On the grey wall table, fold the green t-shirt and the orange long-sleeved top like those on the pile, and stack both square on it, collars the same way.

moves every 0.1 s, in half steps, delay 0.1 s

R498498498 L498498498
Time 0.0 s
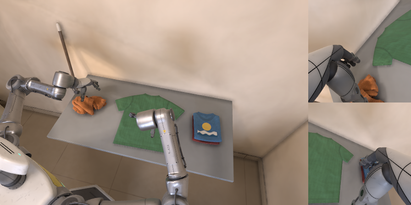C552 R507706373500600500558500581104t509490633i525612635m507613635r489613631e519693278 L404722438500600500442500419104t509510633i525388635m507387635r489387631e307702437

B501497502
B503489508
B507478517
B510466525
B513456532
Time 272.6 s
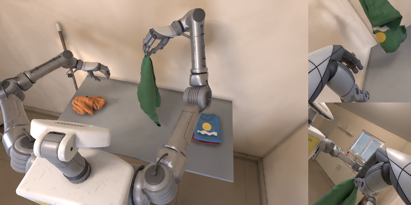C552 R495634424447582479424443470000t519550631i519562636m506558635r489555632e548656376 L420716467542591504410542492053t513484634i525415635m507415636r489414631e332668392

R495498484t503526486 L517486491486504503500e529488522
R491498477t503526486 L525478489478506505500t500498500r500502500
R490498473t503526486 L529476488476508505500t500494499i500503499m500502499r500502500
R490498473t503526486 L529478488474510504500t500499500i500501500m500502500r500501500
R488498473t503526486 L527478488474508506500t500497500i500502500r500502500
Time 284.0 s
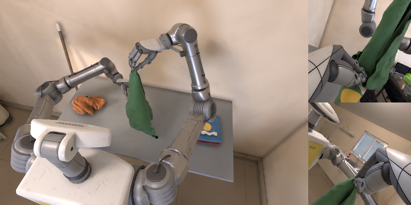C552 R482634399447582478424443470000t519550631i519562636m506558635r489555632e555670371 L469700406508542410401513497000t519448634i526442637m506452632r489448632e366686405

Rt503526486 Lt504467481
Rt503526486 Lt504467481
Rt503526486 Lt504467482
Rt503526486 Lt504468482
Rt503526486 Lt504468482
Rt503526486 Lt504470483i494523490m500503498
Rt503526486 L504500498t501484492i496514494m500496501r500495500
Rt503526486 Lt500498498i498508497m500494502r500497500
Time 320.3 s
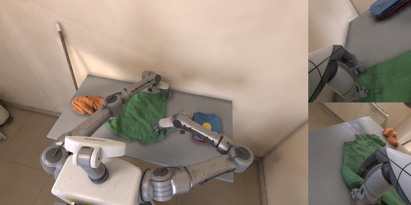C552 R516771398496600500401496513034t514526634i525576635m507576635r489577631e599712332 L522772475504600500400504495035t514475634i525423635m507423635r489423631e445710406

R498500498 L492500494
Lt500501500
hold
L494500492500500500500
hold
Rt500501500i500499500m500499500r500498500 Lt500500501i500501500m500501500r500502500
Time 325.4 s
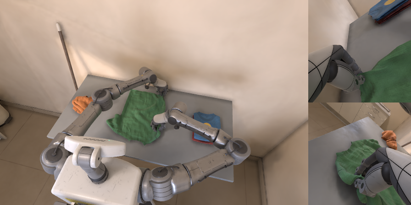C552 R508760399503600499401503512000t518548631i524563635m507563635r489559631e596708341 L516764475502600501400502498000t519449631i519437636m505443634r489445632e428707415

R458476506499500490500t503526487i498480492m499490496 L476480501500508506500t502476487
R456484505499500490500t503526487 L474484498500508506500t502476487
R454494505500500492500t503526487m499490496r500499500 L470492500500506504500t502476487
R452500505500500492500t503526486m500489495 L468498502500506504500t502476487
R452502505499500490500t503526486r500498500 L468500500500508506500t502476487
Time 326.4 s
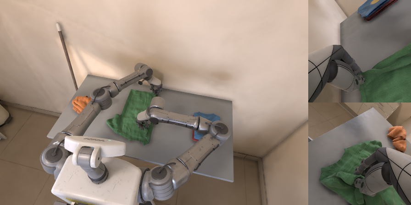C552 R488760403519598497403519512000t518549631i527562635m507562635r489557632e582711363 L504764478494600501401494511000t519449630i518437636m505443634r489445632e427706415

R476522501500500492500t503527486i494480492 L482512497500504502500t502476487
R480522501500500492500t503527485i494480491 L484514495502502502500t502476487
R480522501500500494500t503527486i495479491m499489496 L486514495502502504500t502476487
R486514501500500496500t503527485 L488508495t502476487
Rt503527485 Lt502476487
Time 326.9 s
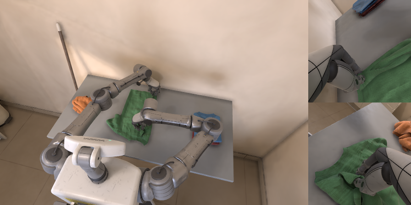C552 R482767404525597497404526512000t519549632i524563636m507562635r489557631e575714370 L500768479491600502401491514000t519449630i518436636m505443633r489445632e427707415

R498498498t503527485m499489495r500499500 L494498494t502476487
Rt503527485i496478490 Lt502476487
Rt503527485 Lt502476487
Rt503527485 Lt502476487
Rt503527485 Lt502477487
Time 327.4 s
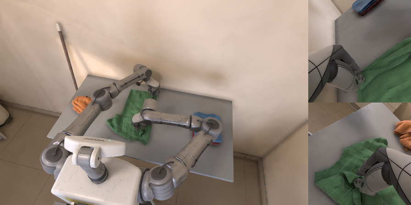C552 R482767404526597497404526512000t518549632i521564636m506561635r489556632e574714371 L500769479490600501401490514000t519449630i518436636m505443633r489445632e428708415

Rt503527485 Lt502477487
Rt503527485 Lt502477487
Rt503527485 Lt502477487
Rt503527485 Lt502477487
R500494498t503527485 L496494494500500498500t502477487
R508482496t503527485 L500484492500498496500t502477487
R514472495t503527485 L502474492500496496500t502477487
R516470493t503527485e513472491 L502470492500496496500t502477487e498482502
R520470495500500498500t503527485 L506470492498496494500t502477487
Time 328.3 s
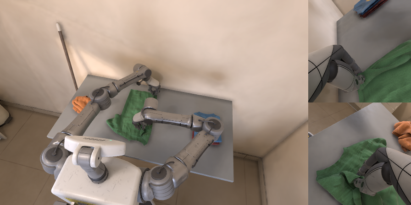C552 R484764403526597497404526512000t518549632i521564636m506560635r489556632e576712370 L501766478492600501401492512000t519449630i518436636m505443633r489445632e425707416

R528470494498500492500t503527485 L514470493498494492500t502477487
R535472492499500488500t503527485 L518472493498492492500t502477487
R537472492499500488500t503527485 L521470491500492492500t502477487
R537474492497500488500t503527485 L521474491500492492500t502477487
R537482492497500488500t503528485 L523480491500494492500t502477487
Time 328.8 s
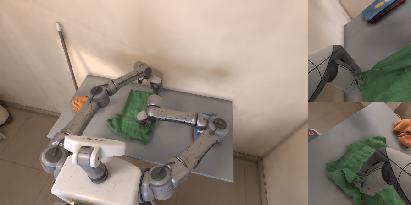C552 R493757402532595497406532512000t518549632i521564636m506560635r489556632e580704366 L506759477498600500400498507000t519449630i518436636m505443633r489445632e424703417

R537490492499500488500t503528485 L525488491500494492500t502477487
R537494492499500488500t503528485 L525490489500492492500t502477487
R530494494499500488500t503527485 L521490491500494494500t502477487
R514496495t503528485 Lt502477487
Rt503528485 L500496494t502476487
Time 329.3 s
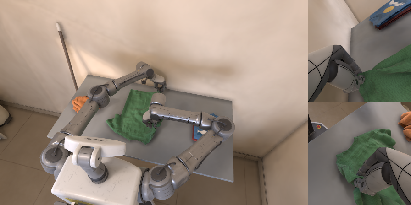C552 R504754400542591495410542511000t518549632i521564636m506560635r489556632e583698363 L514756476504600500400504500000t519449630i518436636m505443633r489445632e425703416

R498498498t503528485 Lt502476487
Rt503528485 Lt502477487
Rt503528485 Lt502477487
Rt503528485 Lt502477487
Rt503528485 L494496494t502476487
Rt503528485 L492496494t502476487
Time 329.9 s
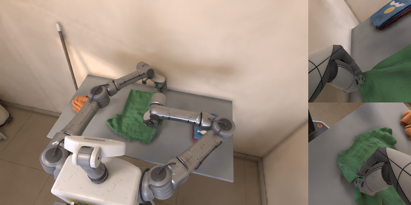C552 R504754400542591495410543511000t518549632i521564636m506560635r489556632e583698363 L514756476504600500400504500000t519449630i518436636m505443633r489445632e424703417

Rt503528485 Lt502477487
Rt503528485 Lt502477487
Rt503528485 Lt502477487
Rt503528485 Lt502476487
R506504496t503528485 L502502494500498500500t502476487
R518510495t503528485 L510510495t502477487
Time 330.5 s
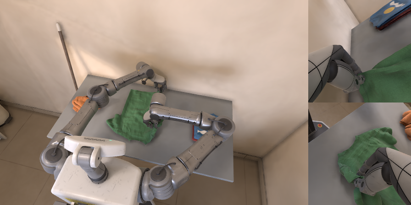C552 R504754400542591495410542511000t518549632i521564636m506560635r489556632e583699362 L513755476504600500400504500000t519449630i518436636m505443633r489445632e424703417

R528514494t503528485 L516516493500498500500t502477487
R532516494t503528485 L518516493t502477487
R535526492502500504500t503528485 L520522493500496498500t502476487
R537538492501500510500t503528485 L524532493502494498500t502476487
R531548492503500518500t503528485 L522538493502494500500t502477487
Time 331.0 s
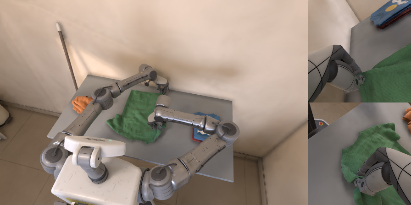C552 R511758399541591495410541511000t518549632i521564636m506560635r489556632e588701356 L518760475505600500400505498000t519449630i518436636m505443633r489445632e430705414

R516550495504500526500t503527485 L520534493500496500500t502477487
R508538496504500526500t502522489i501479491m500492496r500501500 L510522495t502477487
R506518498503500520500t500509496i502486495m500496498r500503500 Lt502477487
R508504496501500512500t498492502i503498499m500503500r500509500 L492498494t502477487
R510500497501500510500t498490503i502499500m500501501r500505500 Lt502477487
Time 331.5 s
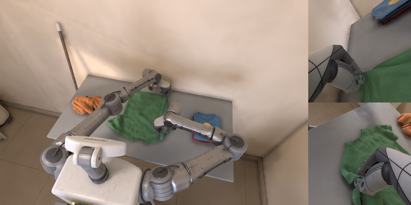C552 R516769398522597497403523512000t518549632i523564636m506561635r489557631e595708343 L524768475505600500400505495000t519449630i518436636m505443633r489445632e443708408

R518498495501500510500t498487503i501501500m500504501r500506500 Lt502477487
R530496494501500510500t499492501i501501500m500501500r500501500 Lt502477487
R539492490501500510500t499495500i500503500m500504500r500504500 Lt502477487
R543488490501502512500t499495500i500506500m500506500r500506500 Lt502477487
R543476492501506512500t499493500i500509500m500509500r500510500 Lt502477487
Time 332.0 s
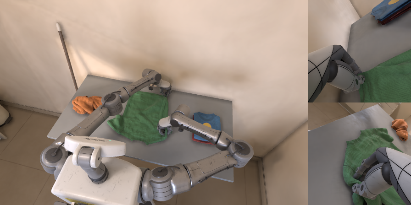C552 R522769397513599499402513512012t516536634i525564635m506564635r489564631e599706334 L524768475505600500400505495000t519449630i518436636m505443633r489445632e443708408

R542464496501514512500t498490500i500511500m500510500r500510500 Lt502477487
R534456500501516510500m500508500r500508500 Lt502477487
R524456503502518508500 Lt502477487
R516456507502516506500 Lt502477487
R516458505502516504500e501472482 Lt502477487
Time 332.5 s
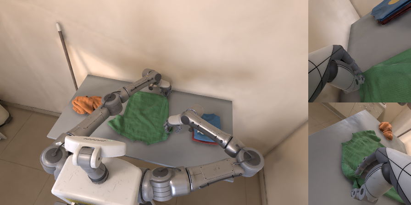C552 R532760397503600499403503523035t514525634i525576636m506577636r489577631e602699322 L523768475505600500400505495000t519449630i518436636m505443633r489445632e443708408

R510468503502512502500 Lt502477487
Lt502477487
Lt502477487
Lt502477487
Lt502477487
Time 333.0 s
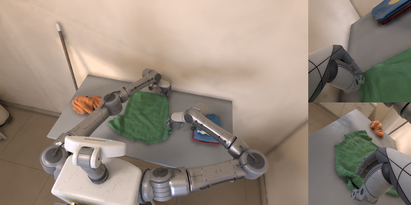C552 R534754398500600500405500531036t514525634i525577636m506577636r489577631e602694318 L523768475505600500400505495000t519449630i518436636m505443633r489445632e443708408

Lt502477487
Lt502477487
Lt502477487
R496498498 Lt502477487
Lt502477487
Lt502477487
Lt502477487
R496498500500500502500 Lt502477487
R494502506503498512500 Lt502477487
R489506511505496520500 Lt502477487
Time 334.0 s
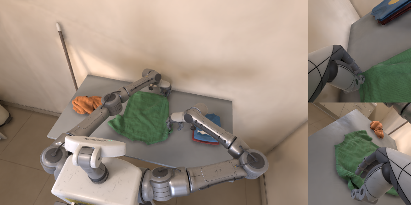C552 R534754398500600500405500531036t514525634i525577636m506577636r489577631e602694318 L523768475505600500400505495000t519449630i518436636m505443633r489445632e443708408

R487510513507494524500 Lt502477487
R485510515509494525500 Lt502477487
R485510515509494525500 Lt502477487
R485510513507494524500 Lt502477487
R485510513506494526500 Lt502477487
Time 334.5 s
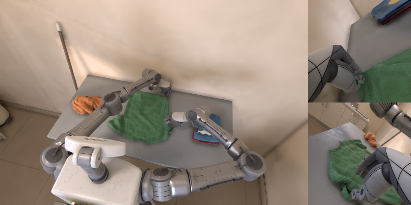C552 R530757402477597506406476525036t514525634i525577636m506577636r489577631e603702319 L523768475505600500400505495000t519449630i518436636m505443633r489445632e443708408

R487514513507494524500 Lt502477487
R492528508 Lt502477487
R494540502 Lt502477487
R494546498e498524508 Lt502477487
R498544498e498518508 Lt502477487
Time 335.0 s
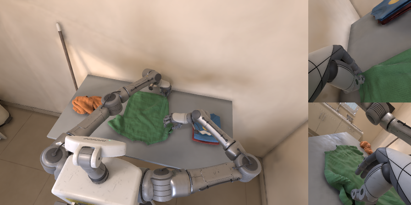C552 R527763405464593508410463521036t514525634i525577636m506577636r489577631e602710320 L524768475505600500400505495000t519449630i518436636m505443633r489445632e443708408

R498526500e498514508 Lt502477487
Lt502477487
Lt502477487
Lt502477487
Lt502477487
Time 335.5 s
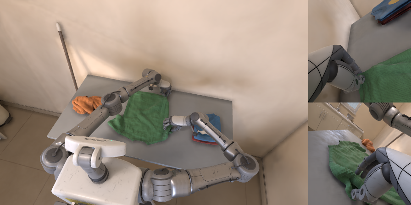C552 R527769405464593508409463521036t514525634i525577636m506577636r489577631e602713321 L524768475505600500400505495000t519449630i518436636m505443633r489445632e442708408

Lt502477487
Lt502477487
Lt502477487
R496500498 Lt502477487
Lt502477487
Lt502477487
Lt502477487
Lt502477487
R498500498 Lt502477487
Lt502477487
Lt502477487
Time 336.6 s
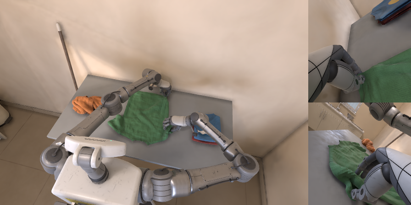C552 R527770405464593508409463521036t514525634i525577636m506577636r489577631e602713321 L523768475505600500400505495000t519449630i518436636m505443633r489445632e442708408

Lt502477487
Lt502477487
Lt502477487
Lt502477487
Lt502477487
R500500498 Lt502477487
R506500496 Lt502477487
R510500497 Lt502477487
R510500497t500498500 Lt502477487
R510500497 Lt502477487
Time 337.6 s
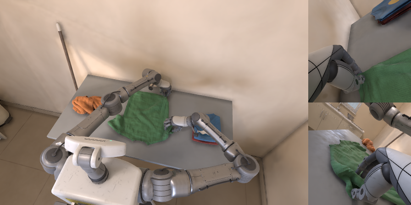C552 R529770405464593508409463521035t515526634i525577636m506577636r489577631e602713320 L523768475505600500400505495000t519449630i518436636m505443633r489445632e442708408

R512500497 Lt502477487
R512500497t500497500 Lt502477487
R510500495t499496500 Lt502477487
R510502495 Lt502477487
R510500495 Lt502477487
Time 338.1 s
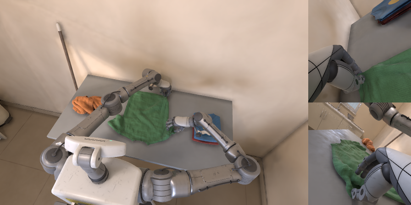C552 R532770404464593508409463521035t515526633i525577636m506577636r489577631e603712318 L523768475505600500400505495000t519449630i518436636m505443633r489445632e442708408

R512500497 Lt502477487
R512500497t499495501 Lt502477487
R512500497t499495501 Lt502477487
R510500497t499494501 Lt502477487
R510502497 Lt502477487
